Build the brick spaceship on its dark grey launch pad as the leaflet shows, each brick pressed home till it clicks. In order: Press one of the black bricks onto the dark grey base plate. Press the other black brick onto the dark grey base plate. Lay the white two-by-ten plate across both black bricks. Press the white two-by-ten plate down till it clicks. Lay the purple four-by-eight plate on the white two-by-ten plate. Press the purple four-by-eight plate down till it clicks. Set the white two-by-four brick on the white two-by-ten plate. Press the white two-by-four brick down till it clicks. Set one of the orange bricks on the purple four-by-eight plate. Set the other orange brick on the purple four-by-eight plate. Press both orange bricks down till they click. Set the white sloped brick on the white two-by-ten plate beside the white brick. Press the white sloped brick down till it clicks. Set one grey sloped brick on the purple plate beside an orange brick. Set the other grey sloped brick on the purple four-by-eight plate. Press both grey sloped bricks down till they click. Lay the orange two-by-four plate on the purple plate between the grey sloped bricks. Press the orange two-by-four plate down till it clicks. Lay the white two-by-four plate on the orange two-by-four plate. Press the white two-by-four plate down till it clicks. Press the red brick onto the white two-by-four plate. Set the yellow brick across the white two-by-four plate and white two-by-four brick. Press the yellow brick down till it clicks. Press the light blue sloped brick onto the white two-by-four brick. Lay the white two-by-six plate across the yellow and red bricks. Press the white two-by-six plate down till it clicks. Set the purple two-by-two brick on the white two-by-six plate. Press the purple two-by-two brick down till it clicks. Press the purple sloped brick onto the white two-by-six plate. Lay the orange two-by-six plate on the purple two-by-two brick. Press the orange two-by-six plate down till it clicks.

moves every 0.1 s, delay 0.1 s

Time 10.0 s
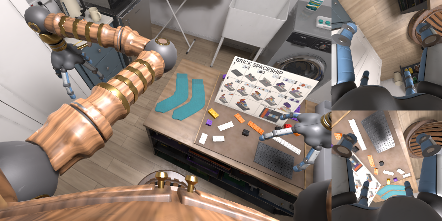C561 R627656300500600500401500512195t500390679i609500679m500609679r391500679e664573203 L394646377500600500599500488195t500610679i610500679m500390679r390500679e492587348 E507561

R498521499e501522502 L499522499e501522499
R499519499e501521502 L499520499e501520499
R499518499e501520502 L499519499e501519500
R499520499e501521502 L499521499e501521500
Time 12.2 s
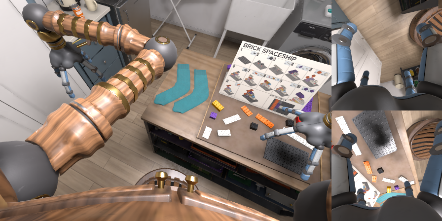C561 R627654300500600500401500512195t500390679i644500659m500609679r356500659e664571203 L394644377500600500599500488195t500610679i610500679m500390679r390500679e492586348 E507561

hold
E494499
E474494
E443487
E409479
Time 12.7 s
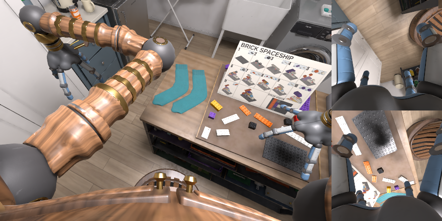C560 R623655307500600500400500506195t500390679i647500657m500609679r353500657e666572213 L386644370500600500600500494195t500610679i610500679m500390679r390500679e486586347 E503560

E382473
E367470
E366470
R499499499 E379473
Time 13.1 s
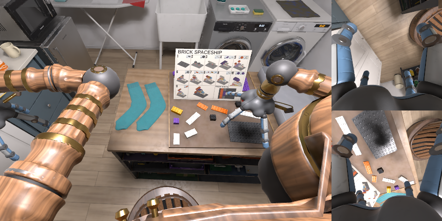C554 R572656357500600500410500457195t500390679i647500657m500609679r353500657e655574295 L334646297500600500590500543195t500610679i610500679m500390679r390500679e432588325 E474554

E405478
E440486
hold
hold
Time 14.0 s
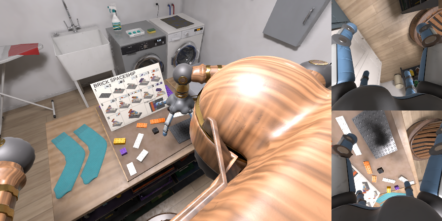C548 R515658375500600500435500424195t500390679i647500657m500609679r353500657e616575352 L321648224500600500565500576195t500610679i610500679m500390679r390500679e400590289 E450548

R486496508498492492500t500508500m500493500
R478494514497487489500t500512500m500488500e454496547
R474493517496484486500t500511500m500489500e444495551
R472492518495483484500t500508500m500489500
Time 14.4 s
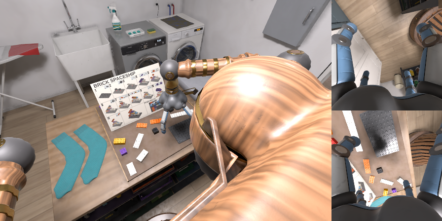C548 R507657381516599496451505413176t500402679i647500657m500598679r354500657e598573371 L321649224500600500565500576195t500610679i610500679m500390679r390500679e400590289 E450548

R471492518494482484500t500505500m500489500
R470492518492482484500t500505500m500489500
R471492518491483484500t500506500m500489500e426483534
R475493515492486487500t500507500m500489500e433474524
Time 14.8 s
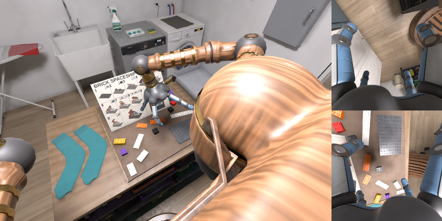C548 R495654389542591492477502403155t500410679i647500657m500585679r354500657e567566388 L322649223500600500565500576195t500610679i610500679m500390679r390500679e401591289 E450548

R481494511494489490500t500508500m500489500e446473516
R489495505497494495500t500508500m500489500e467485508
Rt500508500m500496500e487494503
R502500498t500508500m500495500
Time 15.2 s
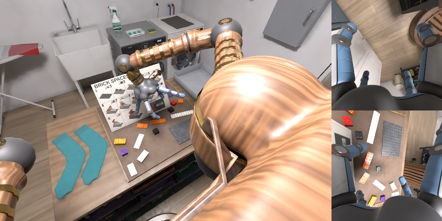C548 R490653392551585491487497401133t500420679i646500657m500573679r354500657e554559392 L322650223500600500565500576195t500610679i610500679m500390679r390500679e402591289 E450548

Rt500508500
R500500499500500500500t500508500
Rt500503500i499500501m500490499r501500501
Rt500500499i499500500m500499500
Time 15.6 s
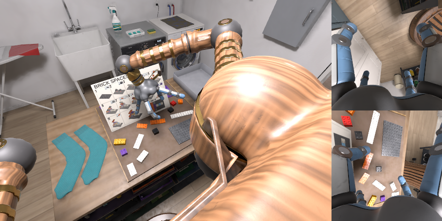C548 R490653393551586491487497401120t500429679i646500657m500568679r354500657e553559392 L322650223500600500565500576195t500610679i610500679m500390679r390500679e401591289 E450548

R499504496499497503500t500504500m500495500e499497500
R499513494498493508500t500510500m500492500e508499498
R498523491496489513500t500512500m500488500r500500499
R496532488495484517500t500512500m500488500
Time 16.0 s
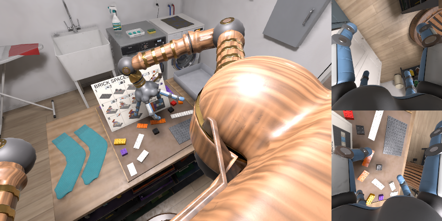C548 R489659391542590492498493400102t500437679i641500662m500559679r355500658e558560391 L322649223500600500565500576195t500610679i610500679m500390679r390500679e401591289 E450548

R494536487496481520500t500512500m500488500
R494537486497481521500t500512500m500488497e535529487 L500500499
R494537486498481521500t500512496m500488492
R494537486500480520500t500512491m500489490
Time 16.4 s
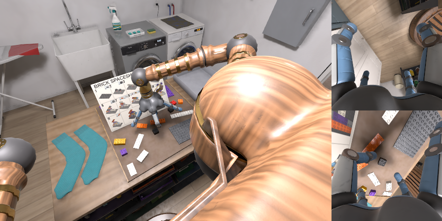C548 R485676386516599495530491405072t500453678i640500663m500544676r359500662e573573386 L322649224500600500565500576195t500610679i610500679m500390679r390500679e401591289 E450548

R495531488501483517500t500511489m500489487
R497522491501488513500t500512488m500489491
R498512494501493508500t500505494m500496495
R499504497t500501497m500497498
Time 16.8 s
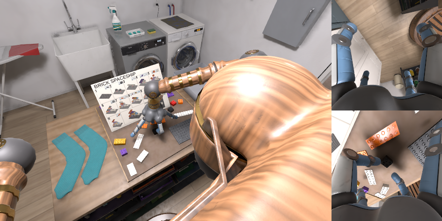C548 R482687382497600498549499413045t500467664i640500663m500532663r359500662e583582379 L322649224500600500565500576195t500610679i610500679m500390679r390500679e400591289 E450548

hold
Rt500500499m500498500
Rt500502499
Rt500504499
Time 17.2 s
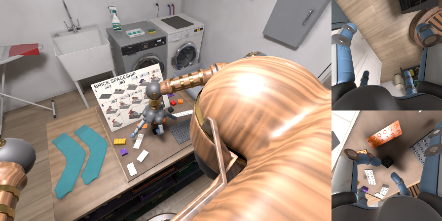C548 R483687382496600498549500413044t500467663i640500663m500530663r359500662e584583379 L322650224500600500565500576195t500610679i610500679m500390679r390500679e401591289 E450548

R501499499t500501500m500497499r495500495
Rt500503498i503500498m500492496r498500498
R501499499t500501500i506500495m500501500r494500495
Ri505500496m500503501r497500497
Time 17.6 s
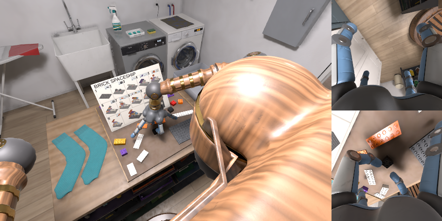C548 R483687382496600498549500413036t500470662i643500661m500526661r360500663e584582379 L322650224500600500565500576195t500610679i610500679m500390679r390500679e401591289 E450548

Rt500500501i503500497r495500496
Rr497500497
R500502499
R500509498i501500499
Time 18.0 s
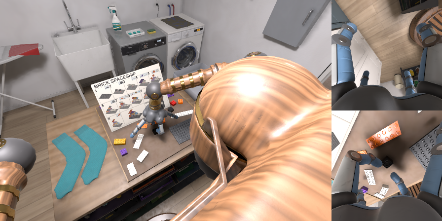C548 R483688383496600498549500413040t500470663i645500658m500530662r355500658e584583379 L322650224500600500565500576195t500610679i610500679m500390679r390500679e401591289 E450548

R500514497500499500500r499500499
R500515498
R500513499
hold
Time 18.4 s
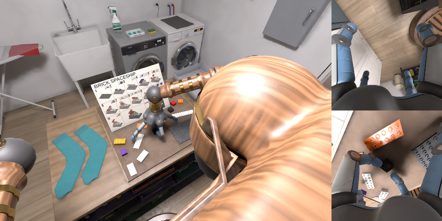C548 R483694382497600497550500413040t500470663i646500657m500530662r354500658e583587379 L322650224500600500565500576195t500610679i610500679m500390679r390500679e401591289 E450548

R500500498501500500500
Rt500502500m500500501
R500499499t500507500m500494501
Rt500512500m500488500
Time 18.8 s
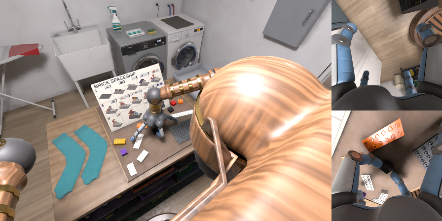C548 R483695382497600498550500413037t500472663i646500657m500529663r354500658e583587379 L322650224500600500565500576195t500610679i610500679m500390679r390500679e401591289 E450548

Rt500508500m500491500
Rt500504497i498500502m500493495r502500502
Rt500503497i494500505m500494496r506500505
Rt500505497i493500506m500493496r507500506
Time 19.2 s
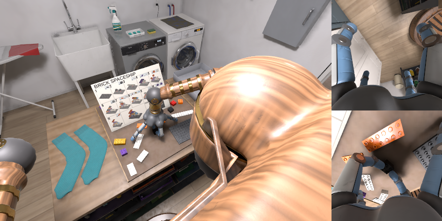C548 R483695382497600498550500413025t500478663i644500659m500522663r356500659e583587379 L322650224500600500565500576195t500610679i610500679m500390679r390500679e401591289 E450548

Rt500506497i494500505r506500505
Ri494500504m500492496r505500504
Rt500506496i495500503m500491495r505500503
Rt500507495i496500503m500490494r504500503
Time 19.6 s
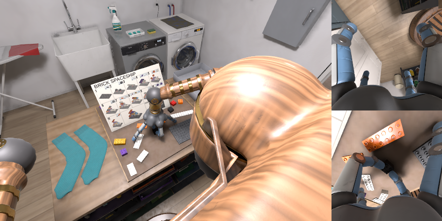C548 R483694382497600498550500413024t500478663i635500666m500523663r365500666e583587379 L322650224500600500565500576195t500610679i610500679m500390679r390500679e401591289 E450548

Ri497500502m500489493r504500503
Rt500508495i496500503m500488493r504500502
hold
R502495500t500509494i497500502m500487492r503500502
R505488501500499500500t500510493i497500502m500486491r502500502
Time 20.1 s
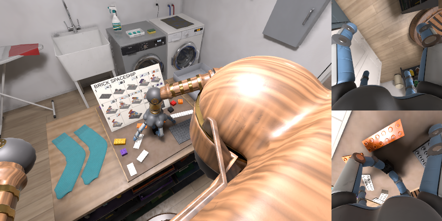C548 R483694382497600498550500413024t500479664i631500669m500523664r369500669e583586379 L322650224500600500565500576195t500610679i610500679m500390679r390500679e401591289 E450548

R516485505500498500500i497500502m500485490r503500502
R529486509500498500500i496500502m500484489r504500502
R539489510t500511492i496500502r504500502
R546491508i497500502m500483488r503500502
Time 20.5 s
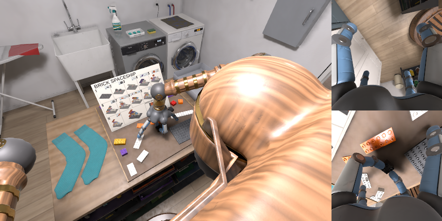C548 R492689386497600498552500415024t500479663i627500671m500523664r373500671e594579373 L322650224500600500565500576195t500610679i610500679m500390679r390500679e401591289 E450548

R549494506
R549497504500501500500t500512491i497500502m500481487r503500502
R549499503500502499500e529485474
R549500502500502499500t500513490i496500502m500480485r504500502e522469480
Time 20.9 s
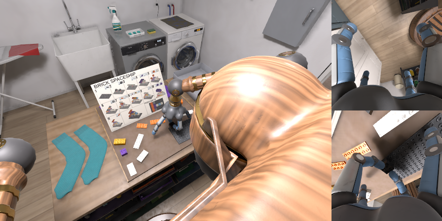C548 R513687389496600498551500414024t500479663i624500673m500523664r376500673e609572361 L321649224500600500565500576195t500610679i610500679m500390679r390500679e400591289 E450548

R547501502500502500500e511453489
R545501502500502500500t500514489i496500502m500478484r504500502e504454493
R535503501500502500500e500467496
R522505500t500515489i496500502m500477483r504500502e499482499
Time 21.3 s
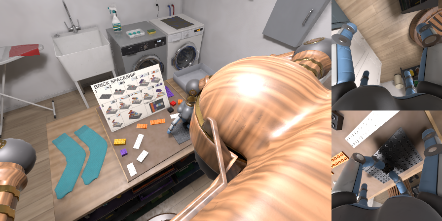C548 R534688390496600498549500413024t500479663i620500675m500523664r380500675e613554356 L321650224500600500565500576195t500610679i610500679m500390679r390500679e400591289 E450548

R511505499e500496500
R504501499
R501499499t500515488i498500501r502500501
hold
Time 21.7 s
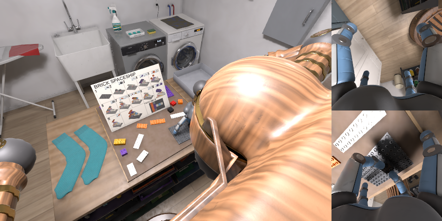C548 R538690390496600498548500412024t500479664i618500676m500523664r383500676e613553355 L321650224500600500565500576195t500610679i610500679m500390679r390500679e400591289 E450548

hold
hold
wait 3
R499501499500500499500
R499504499499500498500
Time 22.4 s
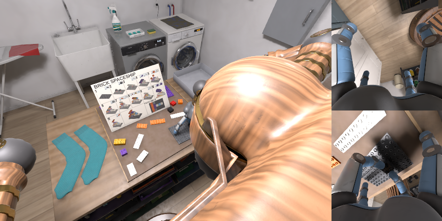C548 R538690390497600498548500412024t500479664i616500677m500523664r384500677e612553356 L321650224500600500565500576195t500610679i610500679m500390679r390500679e400591289 E450548

R499504499
R499503499500499499500
R500503499
R501504498
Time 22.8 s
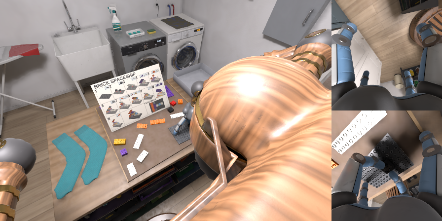C548 R538692390499600497549498413024t500479664i616500677m500523664r384500677e611555358 L321650224500600500565500576195t500610679i610500679m500390679r390500679e400591289 E450548

R501506498
R501508499
R500507499
R500507498
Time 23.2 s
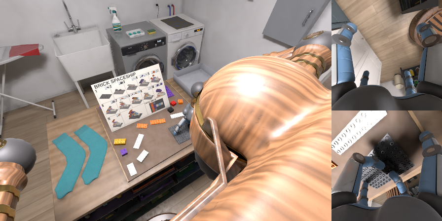C548 R538694391499600498549498413025t500479662i616500677m500523663r384500677e611556359 L321650224500600500565500576195t500610679i610500679m500390679r390500679e401591290 E450548

hold
R501507498
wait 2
R501503498
R501499498t500511493i499500500m500482488
Rt500504498m500493497
R500499498t500499500i501500500m500500499
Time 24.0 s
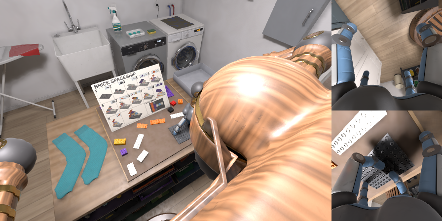C548 R538693391499600497549498413025t500479663i616500677m500523663r384500677e611556358 L321650224500600500565500576195t500610679i610500679m500390679r390500679e401591289 E450548

Rt500498500i501500500m500501500
Rm500503500
R500499499t500497499m500504500
Rt500495500i512500493m500505500r488500493
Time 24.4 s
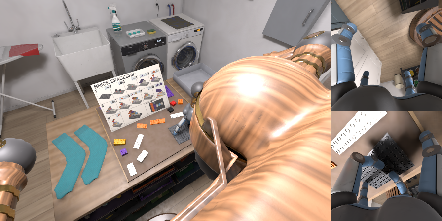C548 R538693390499600497549498413028t500477663i617500677m500525663r384500677e611556358 L321650224500600500565500576195t500610679i610500679m500390679r390500679e400591289 E450548

Ri517500490m500503500r481500489
Ri519500489r480500488
Ri518500488r482500488
R500498499i512500491r488500491
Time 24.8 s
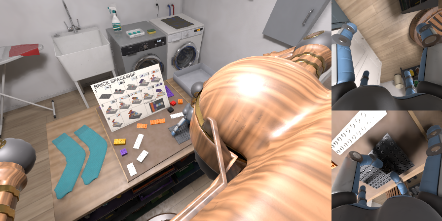C548 R538693390499600497549498413036t500472663i636500666m500528663r365500666e611556358 L321650224500600500565500576195t500610679i610500679m500390679r390500679e400591289 E450548

R496491499i507500494r493500494
R490483498500499501500t500497500i504500496m500502499r497500497
R476480498499497502500t500496500m500503499r497500497
R462482500498496503500t500497500i502500498m500503500r495500496
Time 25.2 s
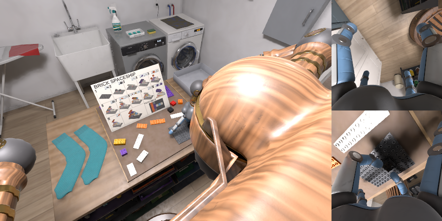C548 R534689390498600497550499413038t500471663i644500660m500529663r358500661e609553359 L321650224500600500565500576195t500610679i610500679m500390679r390500679e400591289 E450548

R453486502497495503500i503500497
R450490504497494503500i503500497r497500497e471506528
R449493505497494504500i505500496e469508528
R449495504498494504500i503500497
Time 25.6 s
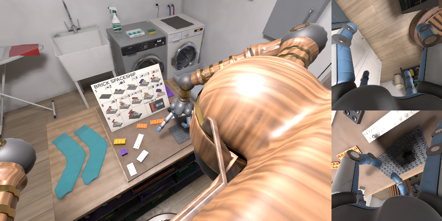C548 R513683392494600493557498418043t500469663i642500661m500531663r354500657e598554370 L321650224500600500565500576195t500610679i610500679m500390679r390500679e401591289 E450548

R449497505498494505500i504500496
R449498505498494505500i501500499
R450498506498494505500i501500499e465517522
R453498505498494504500e466515520
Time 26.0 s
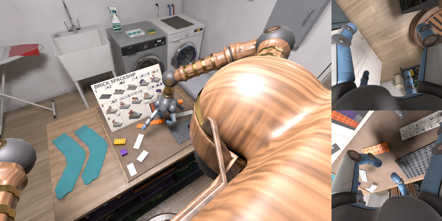C548 R490683395488599488564498423043t500469663i646500657m500531663r354500657e584561380 L322650224500600500565500576195t500610679i610500679m500390679r390500679e401591289 E450548

R463498504499495503500e475514514
R475499502500497503500e483508509
R488499500e492506506
hold
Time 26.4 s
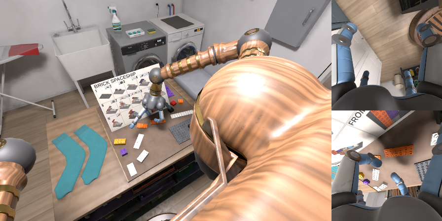C548 R476682396485598485569499428043t500469663i646500657m500531663r354500657e577564384 L322650223500600500565500576195t500610679i610500679m500390679r390500679e401591289 E450548

hold
hold
R500506499
R499512499
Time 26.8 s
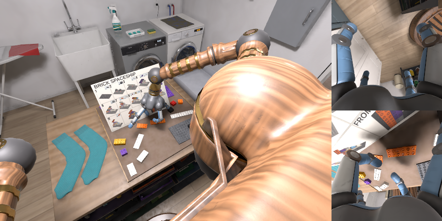C548 R475682397484598485569500428043t500469663i646500657m500531663r354500657e576565384 L322650224500600500565500576195t500610679i610500679m500390679r390500679e401591289 E450548

R500514499
R501512499
R504506501
R508501503
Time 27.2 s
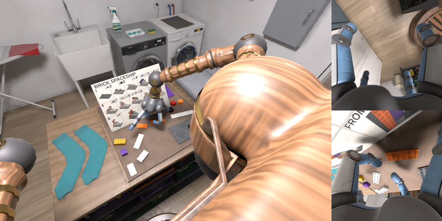C548 R476688397484598485569500428043t500469663i646500657m500531663r354500657e576569384 L322650223500600500565500576195t500610679i610500679m500390679r390500679e401591289 E450548

R511499504e502497499
R511499504e502498499
R511499505
R511499504
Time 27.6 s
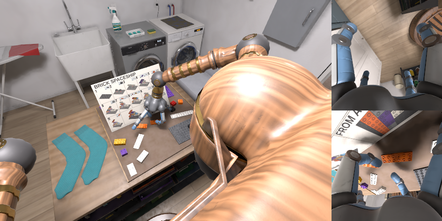C548 R480688399484598485569500428043t500469663i646500658m500531663r354500657e579568383 L322650224500600500565500576195t500610679i610500679m500390679r390500679e401591289 E450548

R511499504
R509499503
R506499501
hold
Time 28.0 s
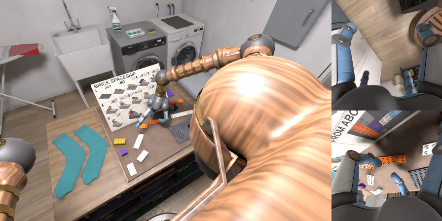C548 R484688401484598485569500428043t500469663i646500658m500531663r354500657e582568382 L322649224500600500565500576195t500610679i610500679m500390679r390500679e401591289 E450548

R500499499
hold
R500498499
R498495497
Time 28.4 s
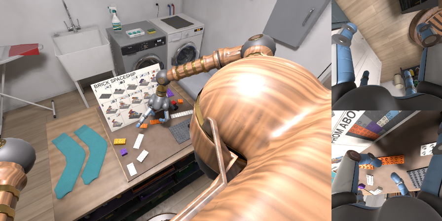C548 R485688401484598485569500428043t500469663i646500658m500531663r354500657e582568382 L322649224500600500565500576195t500610679i610500679m500390679r390500679e401591289 E450548

R497492497
R501489498500503499500
R509486500499507499500
R520487502498513498500e510488494
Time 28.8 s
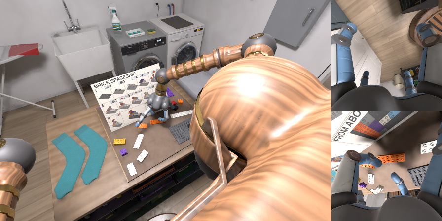C548 R485685401485598486567499425043t500469663i646500658m500531663r354500657e584565381 L322649223500600500565500576195t500610679i610500679m500390679r390500679e401591289 E450548

R530490505498521496500e515486491
R536492507498526495500e518487488
R539492507498527495500e520486486
R539491507498528495500e517486487
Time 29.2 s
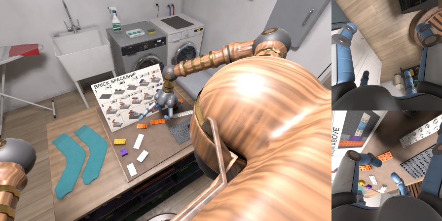C548 R498680404486598487538494408043t500469663i646500658m500531663r354500657e592558375 L322649224500600500565500576195t500610679i610500679m500390679r390500679e401591289 E450548

R538490508498528494500
R538492507498528495500
R538492508498528495500e515488486
R536492509499528495500e510487489
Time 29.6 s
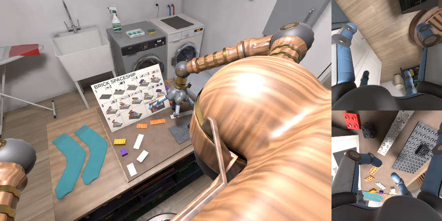C548 R516678408488599490494489401043t500469663i646500658m500531663r354500657e601552368 L321650224500600500565500576195t500610679i610500679m500390679r390500679e401591289 E450548

R534493510499528495500e509489490
R531495511499528496500e507491492
R527498512499528496500e503493496
R519501515500527496500e496498503
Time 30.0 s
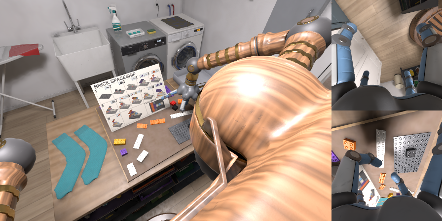C548 R530676414491599492451489413043t500469663i646500658m500531663r354500657e604547363 L321650224500600500565500576195t500610679i610500679m500390679r390500679e400591289 E450548

R509505518500525496500e491503509
R493511521501522496500e482509518
R478516522501519497500e473515526
R467518520501514497500e465515530
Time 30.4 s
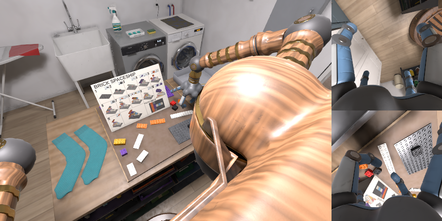C548 R531679423494600495423492437043t500469663i646500658m500531663r354500657e597550370 L321650224500600500565500576195t500610679i610500679m500390679r390500679e400591289 E450548

R462517516502510497500
R466513509502506498500
R475508504502503499500
R487503500
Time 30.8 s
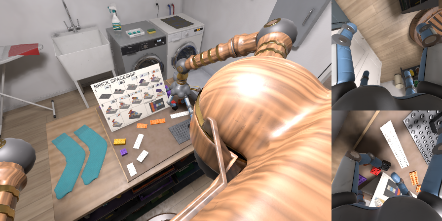C548 R517686429497600497414496449043t500469663i646500658m500531663r354500657e586555379 L322650223500600500565500576195t500610679i610500679m500390679r390500679e401591289 E450548

hold
hold
hold
R499507501501500499500m500501500
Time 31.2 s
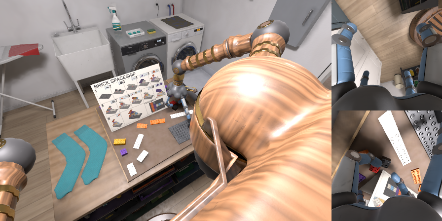C548 R514687429497600498414496449043t500469663i646500658m500531663r354500657e585556379 L322650223500600500565500576195t500610679i610500679m500390679r390500679e400591289 E450548

R499514503502501497500e487507508
R499516502e487509508
R500514501501500499500e492509505
R500508498e495508503
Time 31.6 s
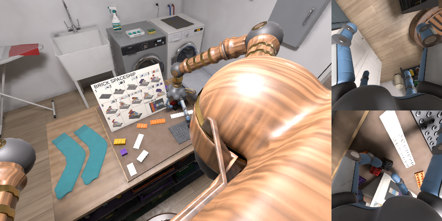C548 R514693431500600499413499450043t500469663i646500658m500532663r354500657e581559382 L322650223500600500565500576195t500610679i610500679m500390679r390500679e401591289 E450548

R501501498
hold
Rt500503500m500497500
Rt500509500m500492500
